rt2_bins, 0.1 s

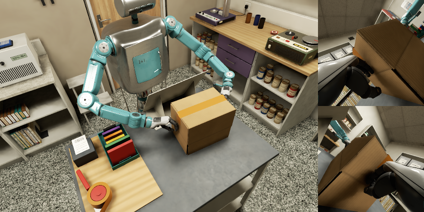R 531 -127 118, 39 47 -79, 50 61 62, 8, tips 15 35 124, 21 58 125, 4 58 125. L 584 207 107, 38 -52 -76, -45 61 -65, 44, tips 15 -18 125, 21 -76 125, 4 -76 125. Base. Camera 1086 -563 972, -61 39 -69, 59 80 -7

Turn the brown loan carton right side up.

0 128 129 128 128 128 129 234 128 128 128 128 128 128 128 128 128 128 127 128 128 128 128 139 128 128 128 128 128 128 128 128 128 128 128 128
